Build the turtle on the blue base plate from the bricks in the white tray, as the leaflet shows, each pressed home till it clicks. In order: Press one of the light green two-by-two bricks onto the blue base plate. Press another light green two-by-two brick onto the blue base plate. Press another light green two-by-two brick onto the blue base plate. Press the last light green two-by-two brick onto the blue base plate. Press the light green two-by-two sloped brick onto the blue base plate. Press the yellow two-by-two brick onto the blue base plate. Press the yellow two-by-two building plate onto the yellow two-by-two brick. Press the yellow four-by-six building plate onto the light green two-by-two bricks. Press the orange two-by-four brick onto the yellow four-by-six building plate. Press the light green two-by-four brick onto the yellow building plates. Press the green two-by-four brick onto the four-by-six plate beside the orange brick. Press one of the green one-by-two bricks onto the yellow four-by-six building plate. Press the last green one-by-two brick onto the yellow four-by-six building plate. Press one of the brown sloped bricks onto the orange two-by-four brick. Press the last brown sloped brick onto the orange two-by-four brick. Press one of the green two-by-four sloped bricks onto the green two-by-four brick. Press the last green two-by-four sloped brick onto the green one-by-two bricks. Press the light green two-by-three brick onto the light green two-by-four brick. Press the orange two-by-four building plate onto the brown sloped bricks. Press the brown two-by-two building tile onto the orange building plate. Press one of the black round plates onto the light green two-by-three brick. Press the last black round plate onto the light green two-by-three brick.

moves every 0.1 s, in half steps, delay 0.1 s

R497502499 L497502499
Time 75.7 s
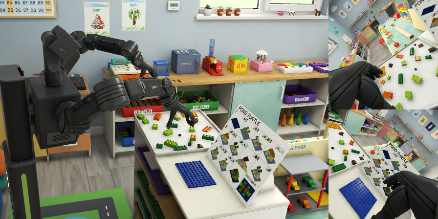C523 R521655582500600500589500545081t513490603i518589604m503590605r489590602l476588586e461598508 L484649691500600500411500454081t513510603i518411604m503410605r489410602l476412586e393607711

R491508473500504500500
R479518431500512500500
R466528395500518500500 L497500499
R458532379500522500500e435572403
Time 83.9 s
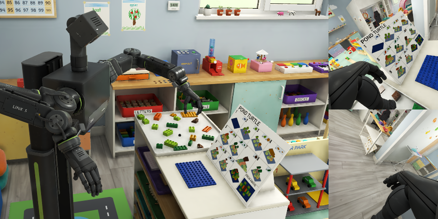C523 R448654473499600500580501440081t513490603i518589604m503590605r489590602l476588586e357592498 L540673656494596473402500522045t513490605i520432605m505432605r492466556l482467550e459628717

L438558603491498504500
L432558599491498504500
L429558596492500501500
L425558593492500501500e403544490
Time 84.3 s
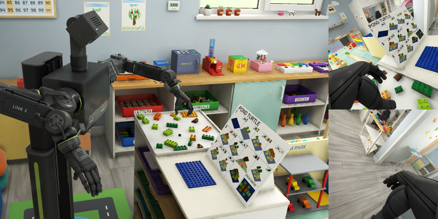C523 R448654473499600500580501440081t513490603i518589604m503590605r489590602l476588586e357592498 L531682671493594467402500521045t513490605i520432605m505432605r492466556l482467550e441637720

L422558590493500503500e407544484
L418556585494500502500e409542478
L415558582494500502500e417536475
L412556577e422530473
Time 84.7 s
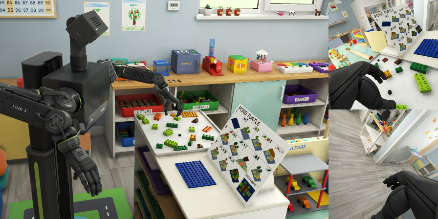C523 R448654473500600500580500440081t513490603i518589604m503590605r489590602l476588586e357592498 L517692689493592462402501521045t513490605i520432605m505432605r492466556l482467550e424644718

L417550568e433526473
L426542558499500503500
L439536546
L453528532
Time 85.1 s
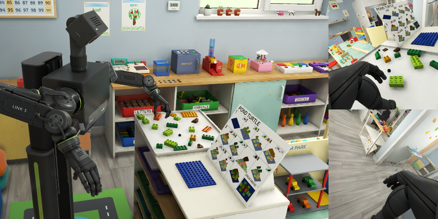C523 R448654473500600500580500440081t513490603i518589604m503590605r489590602l476588586e357592498 L504700700493592460402501521045t513490605i520432605m505432605r492466556l482467550e412649713

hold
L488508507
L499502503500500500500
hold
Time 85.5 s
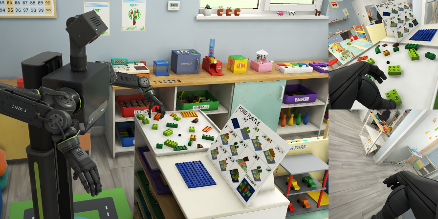C523 R448654473500600500580500440081t513490603i518589604m503590605r489590602l476588586e357592498 L496704705492591460402500521045t513490605i520432605m505432605r492466556l482467550e408650711

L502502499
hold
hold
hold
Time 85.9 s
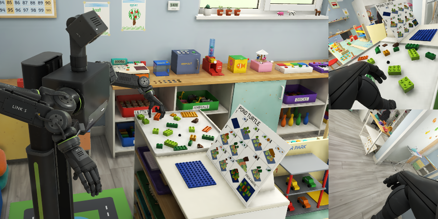C523 R448654473500600500580500440081t513490603i518589604m503590605r489590602l476588586e357592498 L496704705492591460402500521045t513490605i520432605m505432605r492466556l482467550e408650711

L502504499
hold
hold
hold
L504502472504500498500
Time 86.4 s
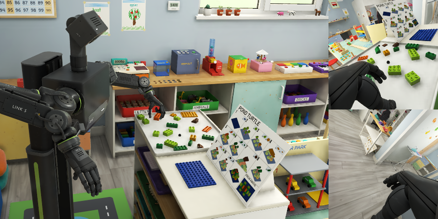C523 R448654473500600500580500440081t513490603i518589604m503590605r489590602l476588586e357592498 L497704705492591460402500521045t513490605i520432605m505432605r492466556l482467550e408651711

L505500444510500498500
L508500419523498497500e489452511
L507498406531498496500e497434519
L508498408536500492500
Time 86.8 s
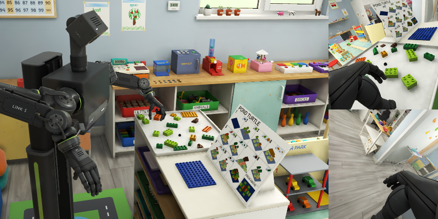C523 R448654473500600500580500440081t513490603i518589604m503590605r489590602l476588586e357592498 L497704698492593465402500520045t513490605i520432605m505432605r492466556l482467550e407648712

L506496420535500490500
L506498446525500492500
L504498472
hold
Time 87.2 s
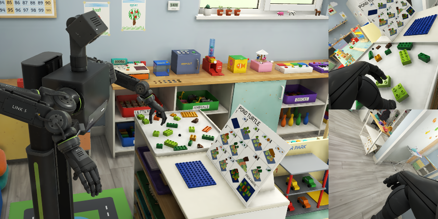C523 R448654473500600500580500440081t513490603i518589604m503590605r489590602l476588586e357592498 L499704685497599485402500519045t513490605i520432605m505432605r492466556l482467550e409640714

hold
hold
L494524491
L491544484
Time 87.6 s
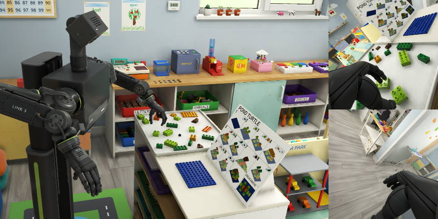C523 R448654473500600500580500440081t513490603i518589604m503590605r489590602l476588586e357592498 L499704684497599486402500519045t513490605i520432605m505432605r492466556l482467550e409640714

L491556484500502500500
L496556491
L498548496e506516500
L500540500
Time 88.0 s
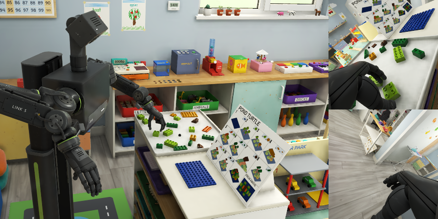C523 R448654473500600500580500440081t513490603i518589604m503590605r489590602l476588586e357592498 L498712682497599486402500520045t513490605i520432605m505432605r492466556l482467550e410642714

L500526500
hold
hold
hold
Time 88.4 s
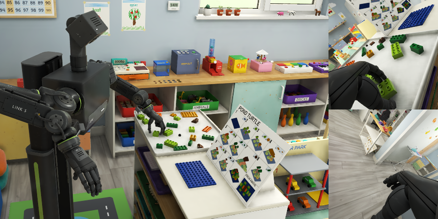C523 R448654473500600500580500440081t513490603i518589604m503590605r489590602l476588586e357592498 L498716682497599486402500520045t513490605i520432605m505432605r492466556l482467550e411644714

Lt500497500i500503500m500503500
Lt500492500i500508500m500509500
Lt500498500i500503500m500504500r500500499
Lt501488498i500506499m500505498r500500498l500500499
Lt500499500i500502500m500502500r500500499
Lt500496500i500504500m500504500
